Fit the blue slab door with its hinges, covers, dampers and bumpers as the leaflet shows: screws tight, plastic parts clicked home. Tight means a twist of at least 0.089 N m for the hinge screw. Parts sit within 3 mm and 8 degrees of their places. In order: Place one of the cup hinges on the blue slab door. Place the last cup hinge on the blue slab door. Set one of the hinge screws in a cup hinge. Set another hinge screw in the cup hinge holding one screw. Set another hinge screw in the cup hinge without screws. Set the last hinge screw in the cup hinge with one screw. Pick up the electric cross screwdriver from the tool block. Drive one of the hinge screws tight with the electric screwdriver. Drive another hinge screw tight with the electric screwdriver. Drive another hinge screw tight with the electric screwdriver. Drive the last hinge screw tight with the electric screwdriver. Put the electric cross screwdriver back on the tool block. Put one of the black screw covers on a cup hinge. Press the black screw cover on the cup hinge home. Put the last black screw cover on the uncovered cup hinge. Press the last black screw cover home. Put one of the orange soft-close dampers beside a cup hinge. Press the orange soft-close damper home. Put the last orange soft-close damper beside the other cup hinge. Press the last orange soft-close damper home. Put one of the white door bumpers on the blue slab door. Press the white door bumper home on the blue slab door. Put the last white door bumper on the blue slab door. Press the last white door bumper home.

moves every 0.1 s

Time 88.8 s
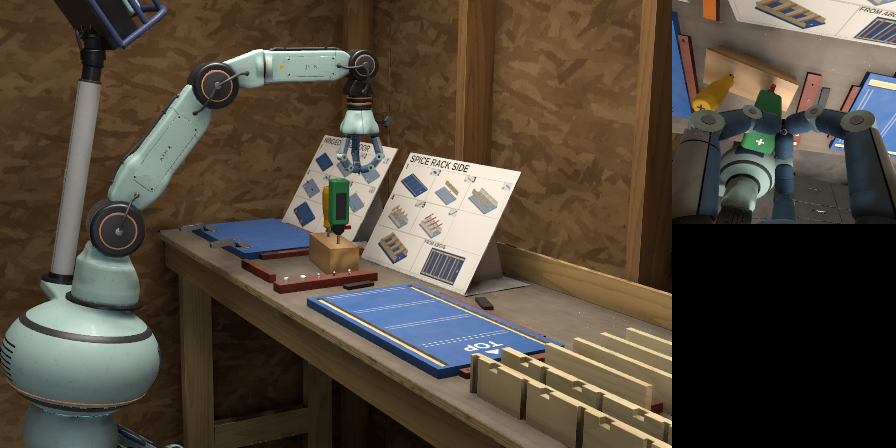C511 R510577798500600500520500402006t500489632i509505632m490506632e429524768

R469495542500482500500
R467502541500482501500
R466505539501483501500
R466508537501483500500
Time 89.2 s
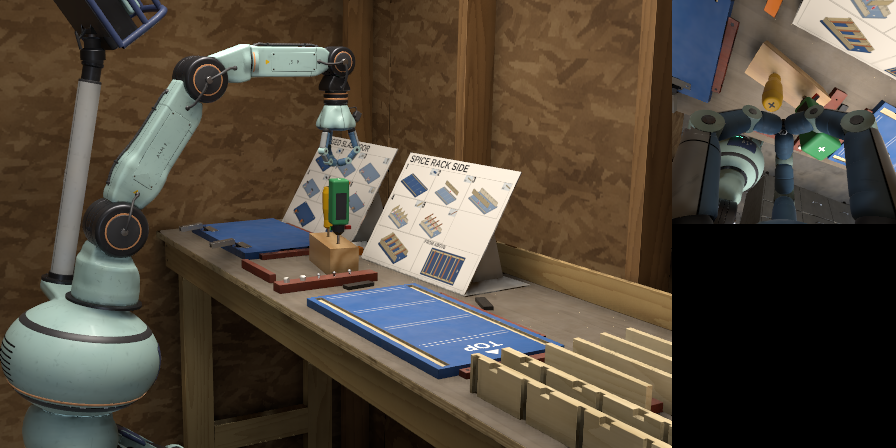C511 R496576816500600500545500411006t500489632i509505632m490506632e421520772

R465511536501482500500
R464512536500482501500
R463514537500482501500
R462515538501482500500
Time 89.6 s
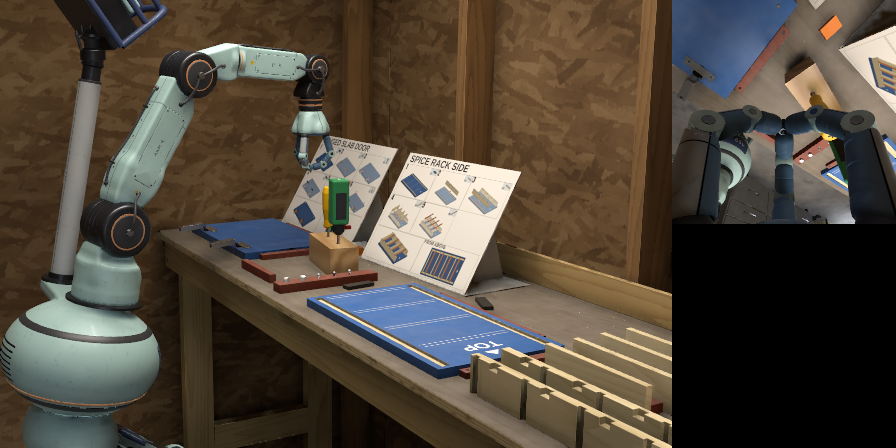C511 R480582833500600499568500427006t500489632i509505632m490506632e415518774

R462515537501482500500
R462515536500482501500
R464516535500482501500
R465515534501483501500
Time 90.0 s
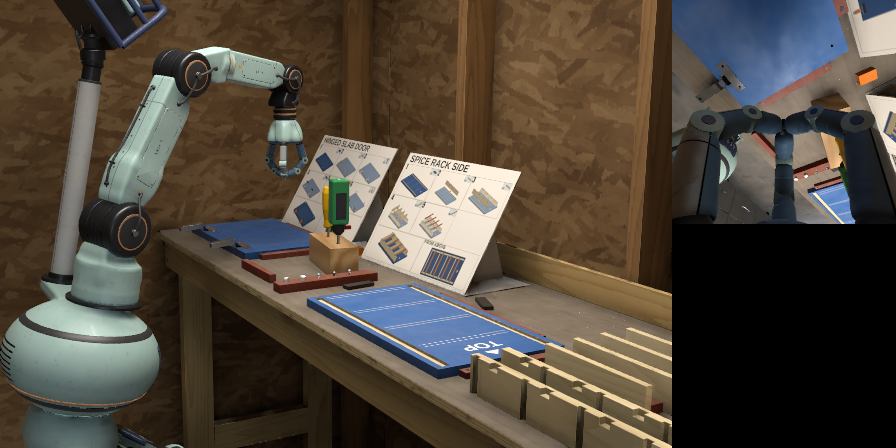C511 R463588849500600499586499449006t500489632i509505632m490506632e411518779

R464515534501482501500
R463516536500482500500
R464516536501482500500
R465515535501482501500
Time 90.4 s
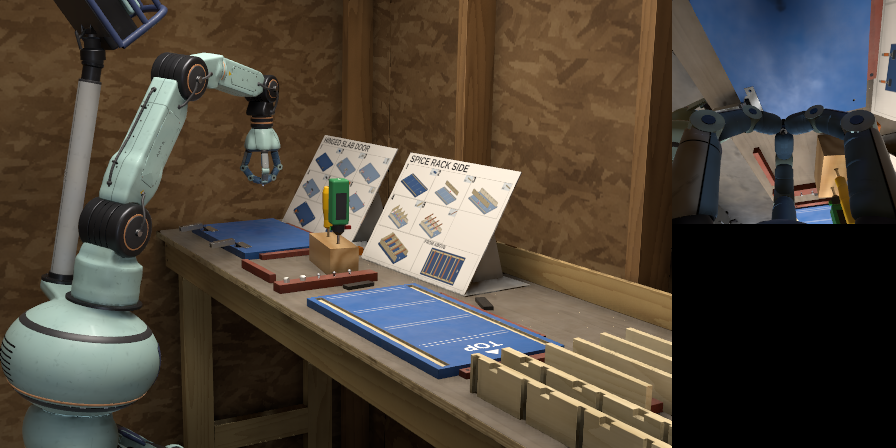C511 R446595864500600500597500474006t500489632i509505632m490506632e408521787

R466514535500483501500m502498498
R465516537500483500500
R465518537501482500500
R466519535501482500500
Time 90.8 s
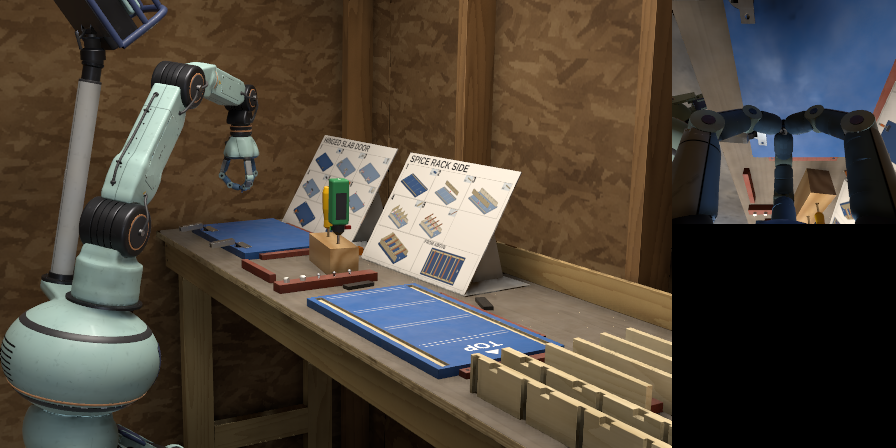C511 R431602880500600499600500501006t500489632i509505632m490505632e405526798

R466522534501482500500
R467526533500482501500
R468529530500483501500
R469533528501482500500
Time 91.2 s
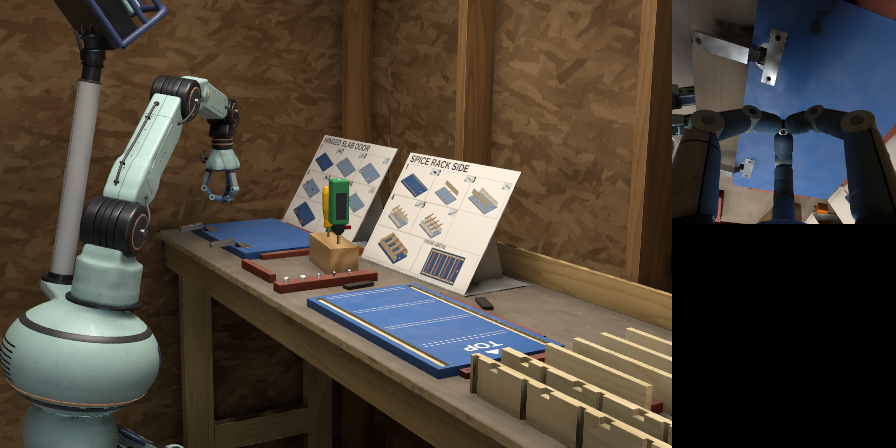C511 R416614894500600499596501528006t500489632i509505632m490505632e401535810

R470536525501482500500
R473535522501484500500
R484522513501491500500
R494507504
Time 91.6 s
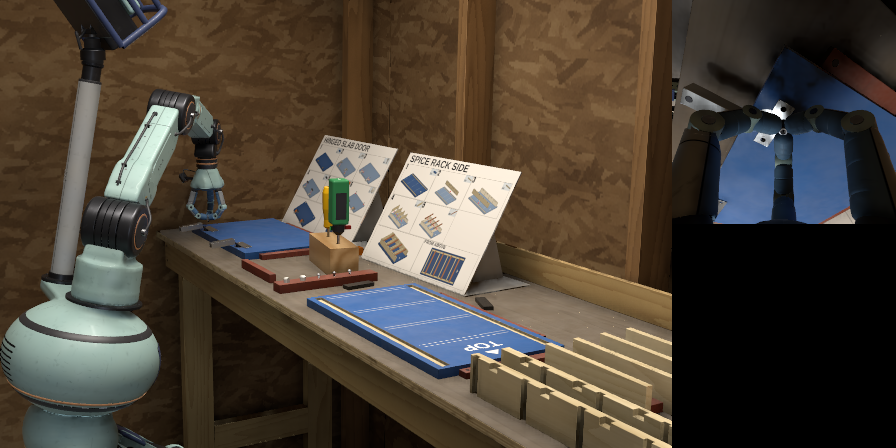C511 R405627903500600500588500548006t500489632i509505632m490505632e397543819

hold
hold
R500505500
R500510500
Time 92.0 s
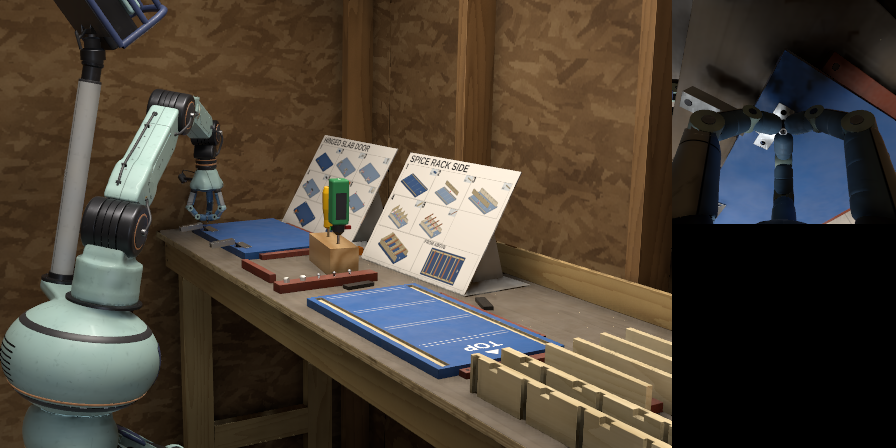C511 R405628903500600500588500548006t500489632i509505632m490505632e397543819

R500510500
R500507500
R500506500
R500505500
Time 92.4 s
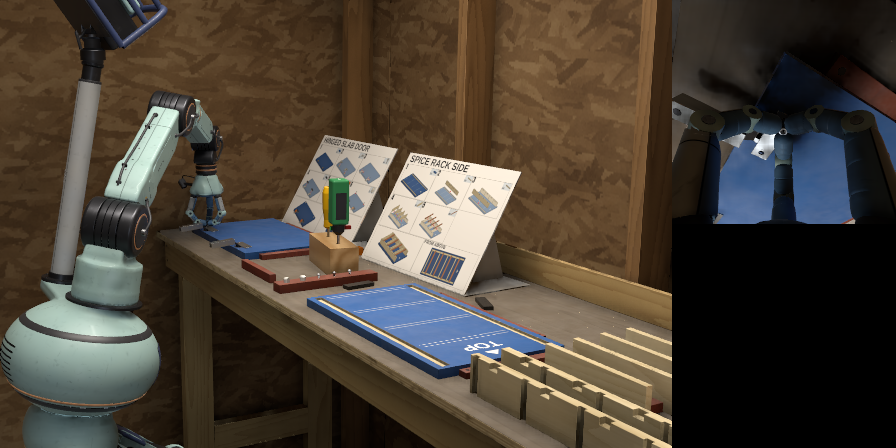C511 R405631903500600500588500548006t500489632i509505632m490505632e397544820

R500503500
hold
Rt500501500i497498498
hold
Ri498499498m502499499
Rt500500499i499500500m501500500
Rt500499500i501501500m499501500
Rt500497500i503502500m497501500
Rt500496500i503502500m496502500
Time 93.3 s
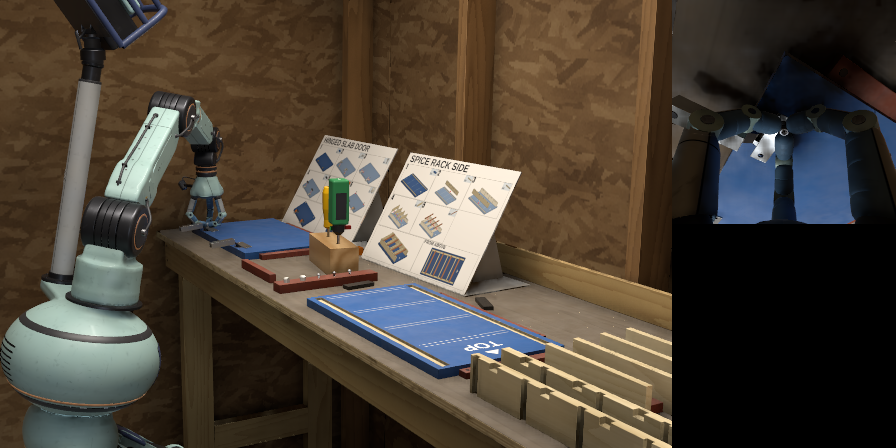C511 R405632903500600500588500548009t500488632i510506632m489506632e397544820

Ri503501500m497501500
Rt500498500i503501500
Ri502501500m499501500
R500499500t500499501
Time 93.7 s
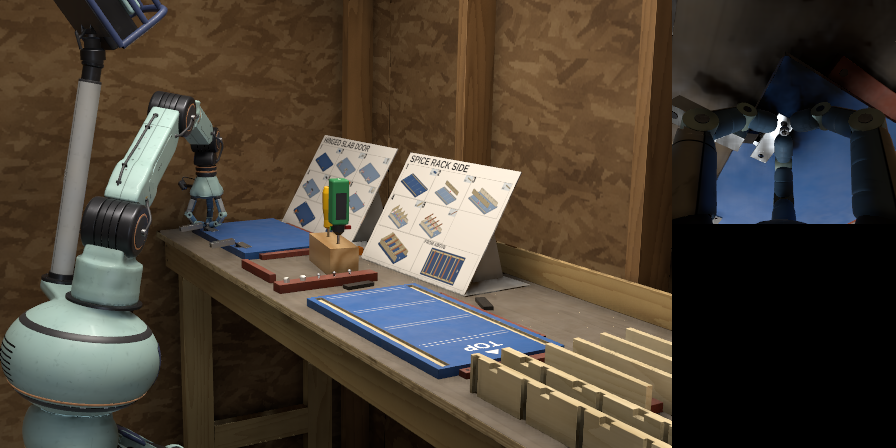C511 R405632903500600500588500548016t500485632i514508632m486508632e397544820

R500491500m500501501
R500480498t500498501i501501501m499501501
R503471484i501501500
R508467469501500500500t500499500
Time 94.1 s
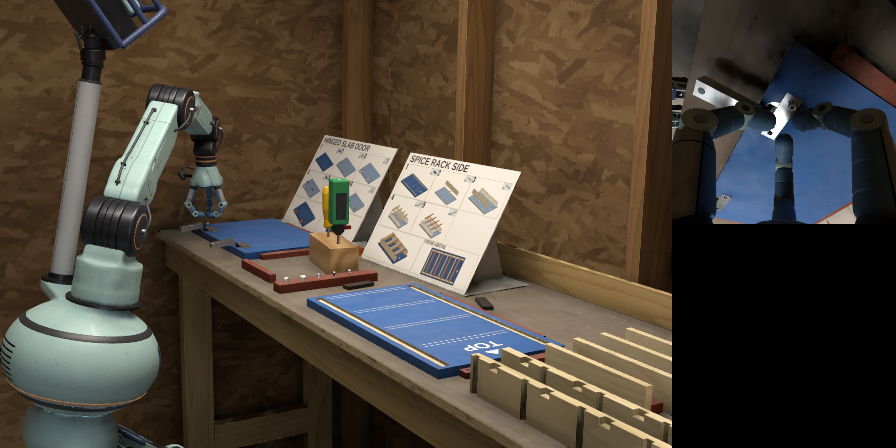C511 R406623899500600501588500548018t500483633i515508633m485509633e397539816

R513472458502500500500
R516480453502499500500
R519488451503499499500
R520494451504498498500
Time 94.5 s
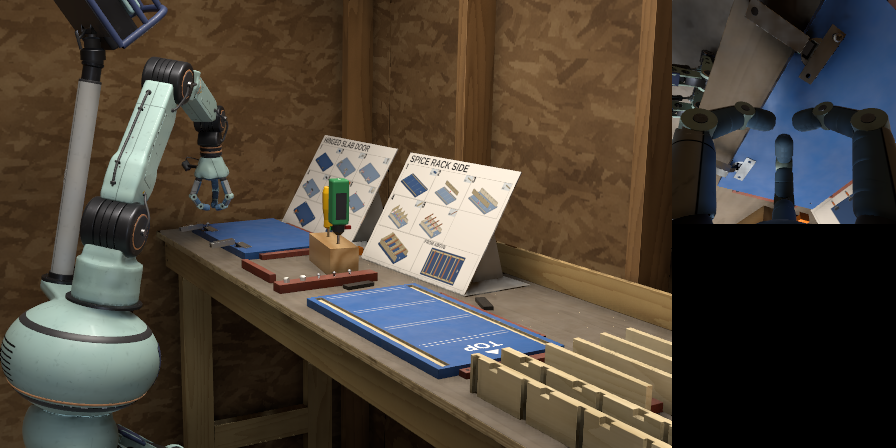C511 R413615878501600506587496549019t500483633i515509632m485509633e400523796

R522497451504493497500
R523499452503487496500
R523501452503485496500
R523501452503485495500
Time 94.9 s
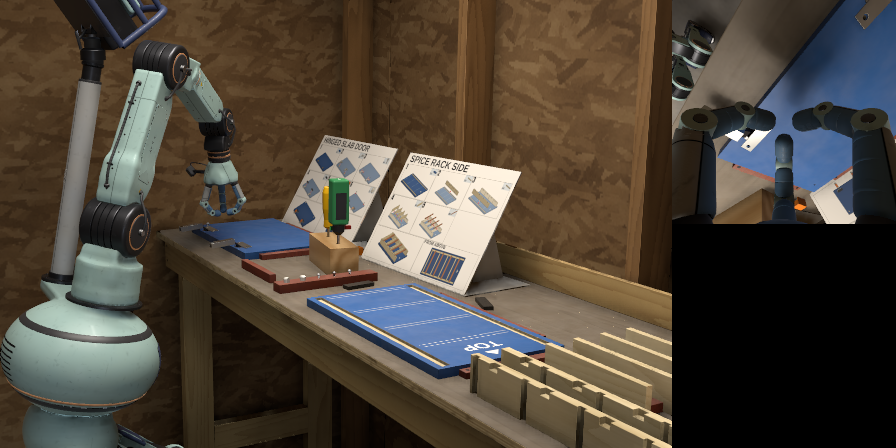C511 R424615857505599513576488564019t500483633i515509632m485509633e400514776

R523500452502485494500
R523500453501485494500
R524499453500485494500
R524498453499485494500
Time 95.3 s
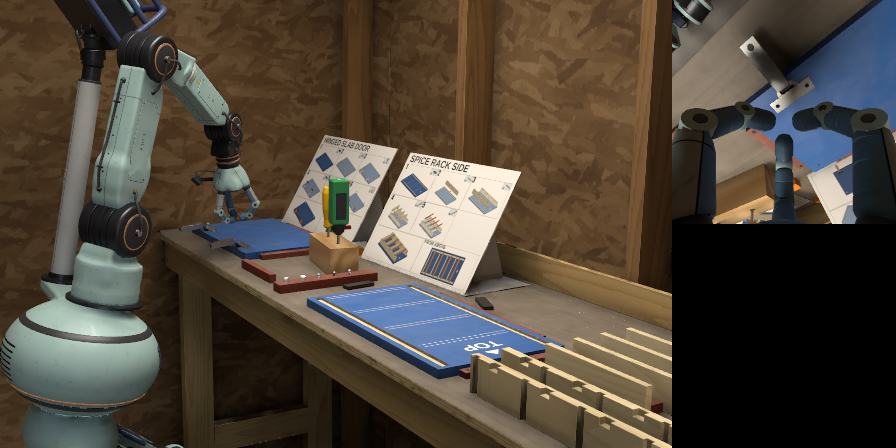C511 R434614836510598518558480579019t500483633i515509632m485509633e396509759

R524497453497485494500
R524497454496485494500
R524496455495485495500
R526496455494485495500
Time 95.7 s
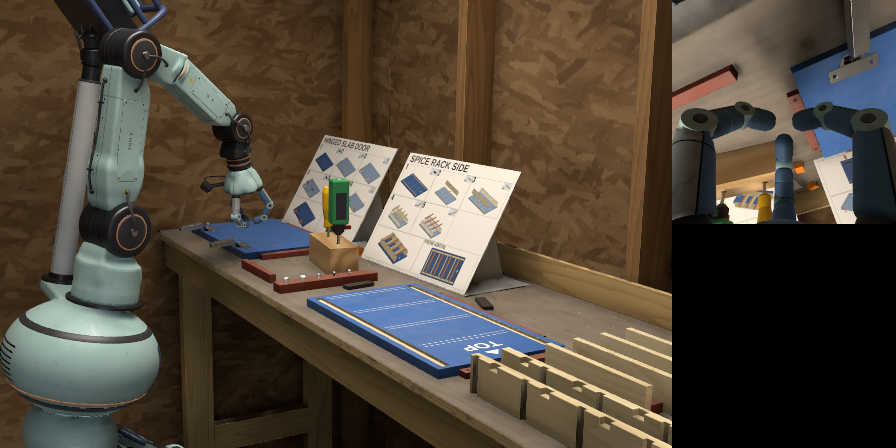C511 R445613816513598516536480591019t500483633i515509632m485509633e389507749

R527496455493486496500
R528495455493485497500
R529495455492485498500
R531495455492485499500
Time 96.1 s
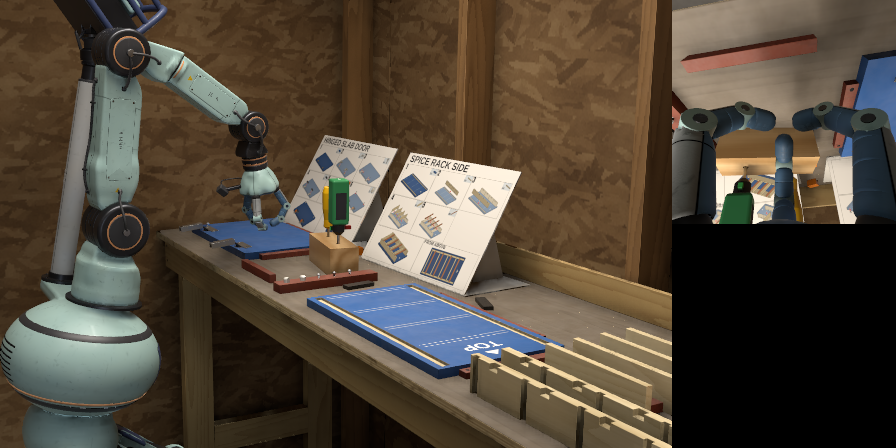C511 R457611796514599510514488598019t500483633i515509632m485509633e384506749

R532496457492485501500
R533497459492485503500
R536498462493485503500
R540500464494485504500
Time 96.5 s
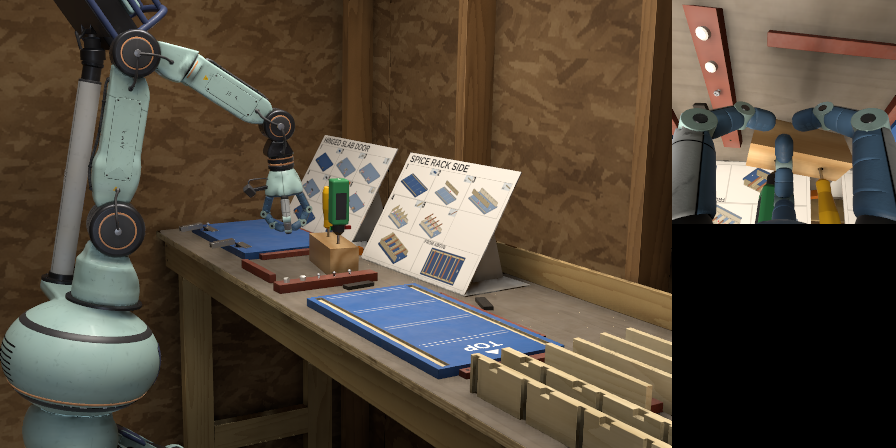C511 R472610778509600503491497600019t500483633i515509632m485509633e390507754

R544504470495485504500
R548509477496484504500
R549515486497484504500
R549521494498485503500
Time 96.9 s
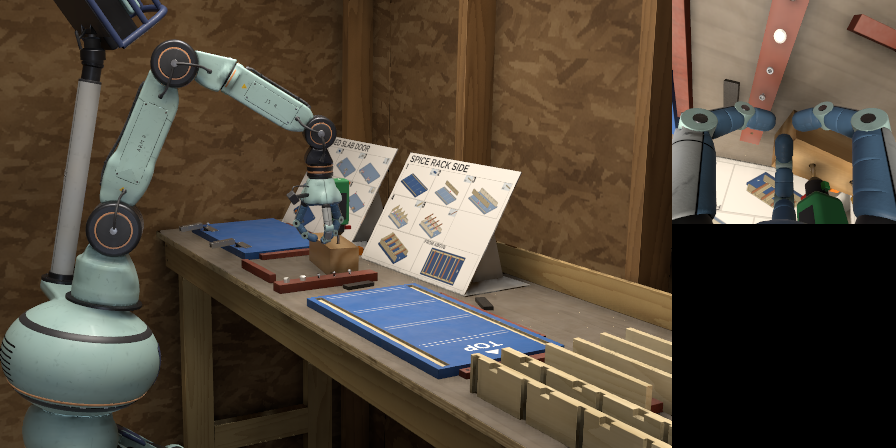C511 R492615769501600500467500594019t500483633i515509632m485509633e411513758

R546528501499485501500
R539532504499485501500
R523522504500491500500
R508507502
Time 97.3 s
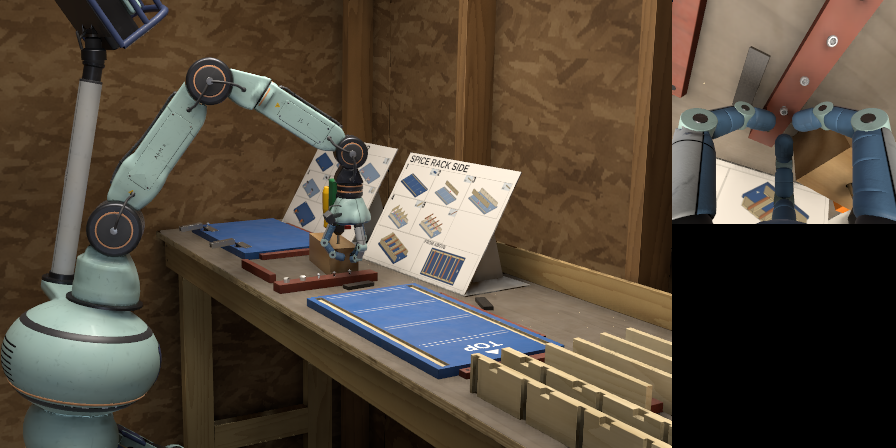C511 R506625770500600500452500588019t500483633i515509632m485509633e428522760

R501500501500500499500
R500500501
R500502501
R501511501
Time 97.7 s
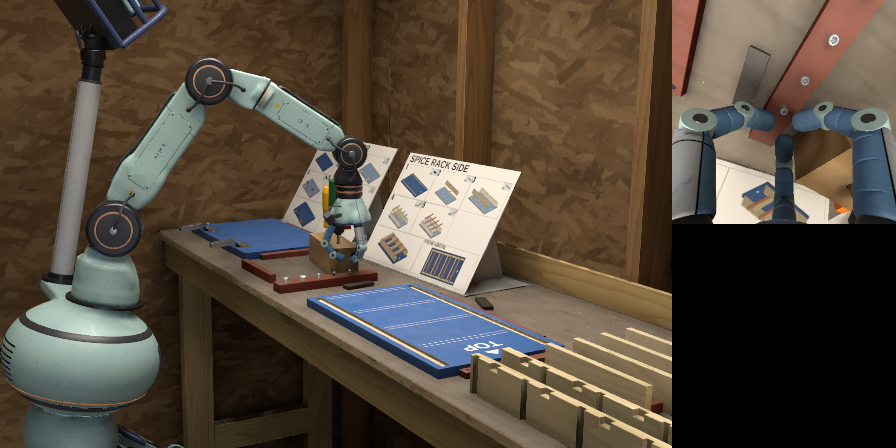C511 R506625770500600500452500588019t500483633i515509632m485509633e428522760

R501519501
R500520501
R500515500
R500508500
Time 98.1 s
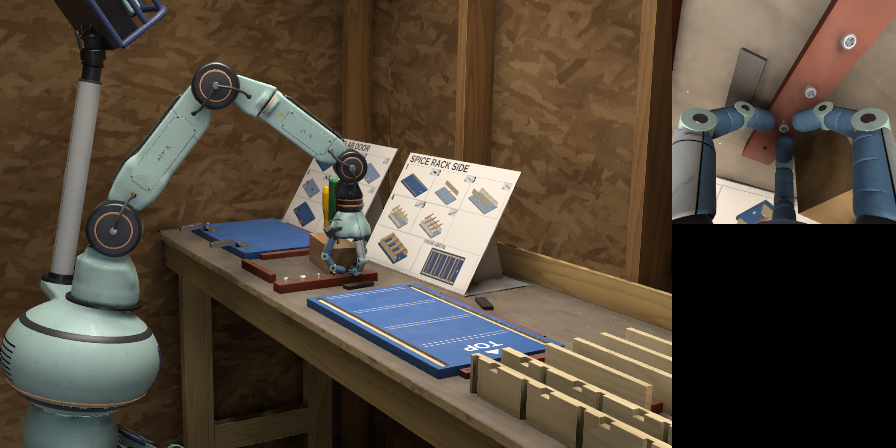C511 R506633770500600500452500588019t500483632i515509632m485509632e432524760

hold
hold
Rt500505500i496498500m504497500
hold
hold
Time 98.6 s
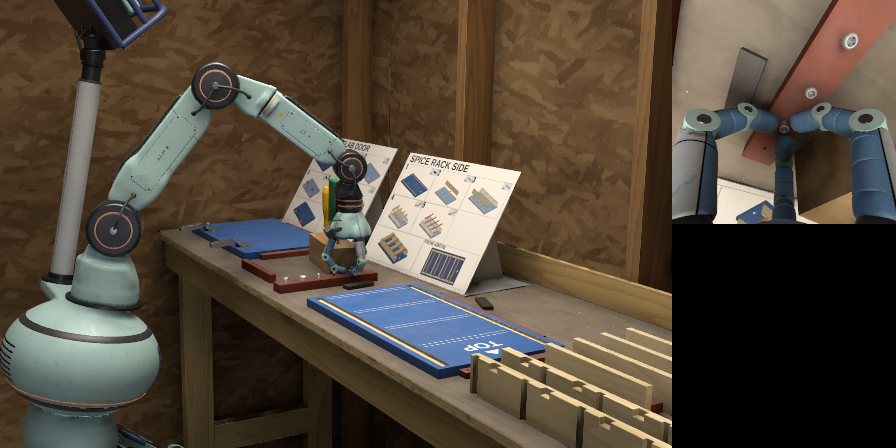C511 R506633770500600500452500588012t500486632i513507632m488507632e432524760

Rt500504500i496498500m504498500
Rt500504501m504498501
Ri497498501
Rt500500499i499499499m501499499
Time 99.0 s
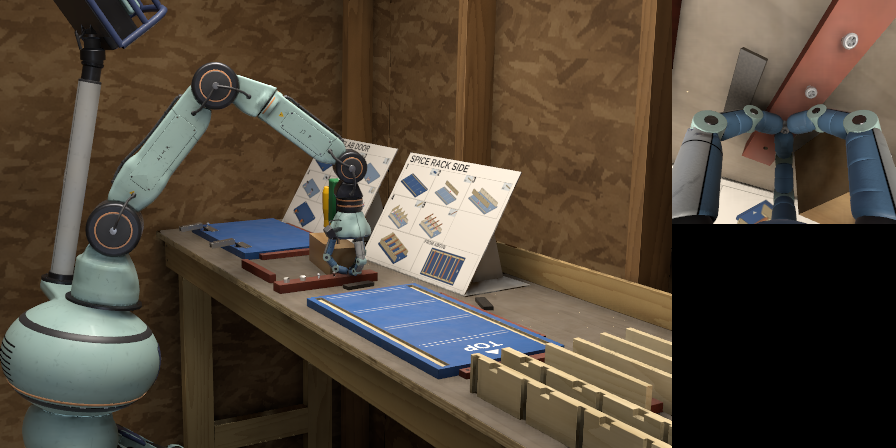C511 R506633770500600500452500588006t500490633i510506633m491505633e432524760

Rt500501498i497498497m503498497
hold
hold
R500498500
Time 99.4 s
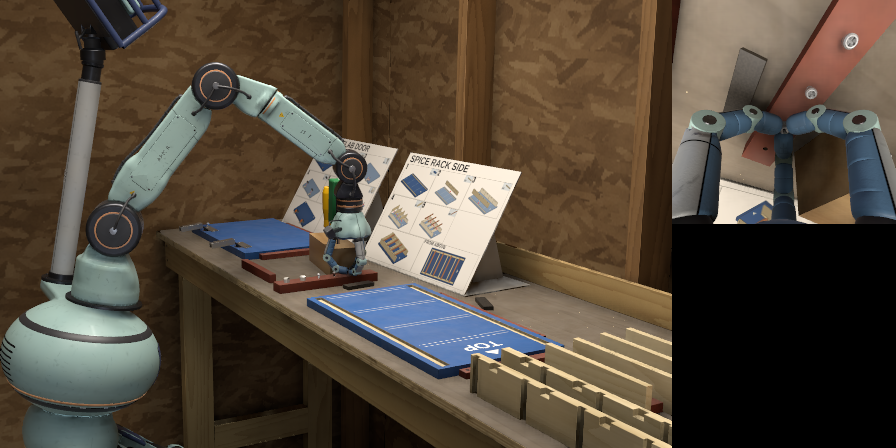C511 R506633770500600500452500588006t500489632i510506632m491505632e432524760

R500493500
R493482500500502500500
R480468499500506499500
R467461499501510498500
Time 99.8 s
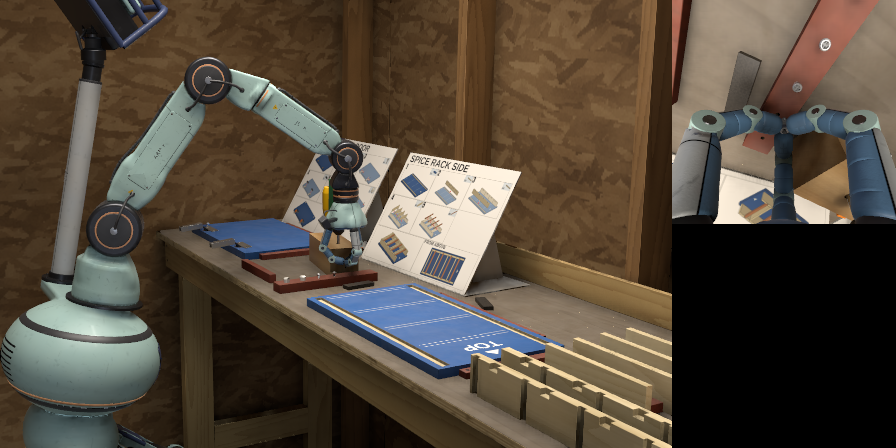C511 R502625770501600500456501590006t500489632i510506632m491505632e425520760

R460462499501513497500
R457470503501514496500
R454480510502514495500
R453488520504514495500
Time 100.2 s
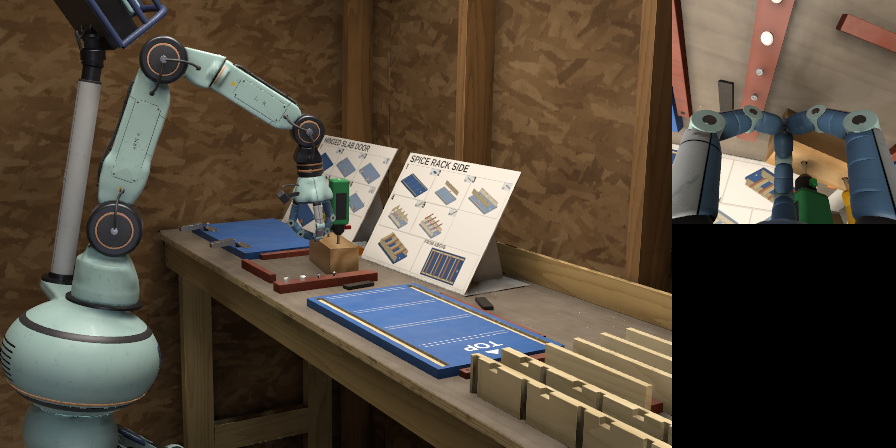C511 R483612772508600501475501597006t500489632i510506632m491505632e402510757

R455495529505514495500
R461500535506513495500
R466502539507513496500
R468503543509513497500
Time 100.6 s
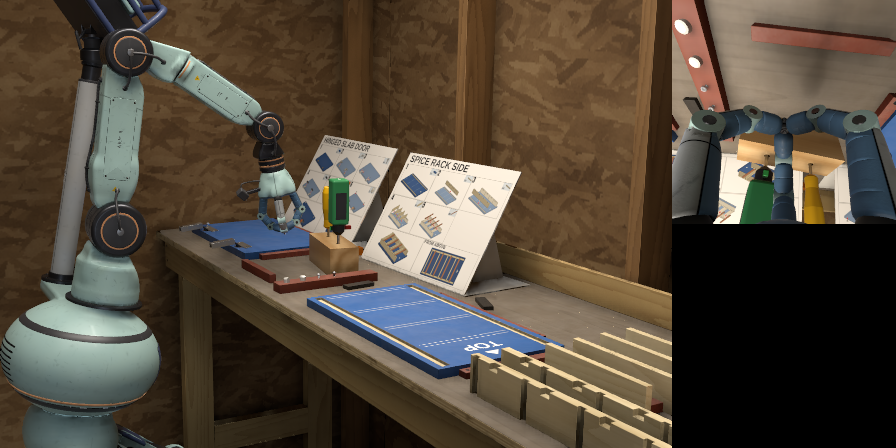C511 R466611786517598507495494600006t500489632i510506632m491505632e385506751

R470504545510513498500
R471504547510513500500
R473504548509512502500
R474503548508512504500
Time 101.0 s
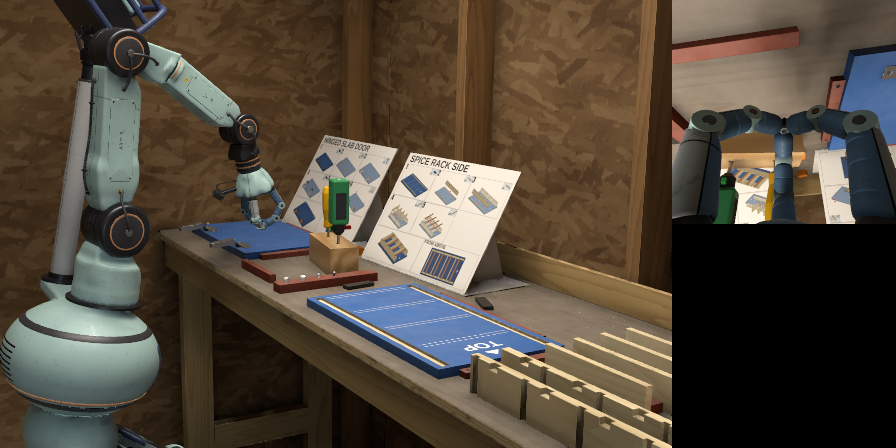C511 R453612806521596515515481597006t500489632i510506632m491505632e384506747

R475503548508512506500
R476503549506513507500
R477502549504513507500
R477501551503513508500
